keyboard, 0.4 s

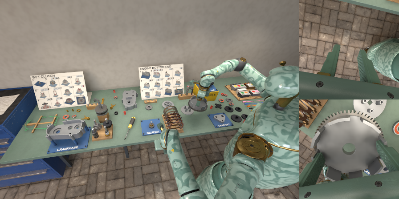R 345 663 716, -2 100 2, 43 -1 90, 95. L 71 694 383, -5 94 33, 99 1 14, 33. Base. Camera 865, 0 67 75, 100 1 0

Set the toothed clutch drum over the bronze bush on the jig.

R> z15 B 12 64 -4.2
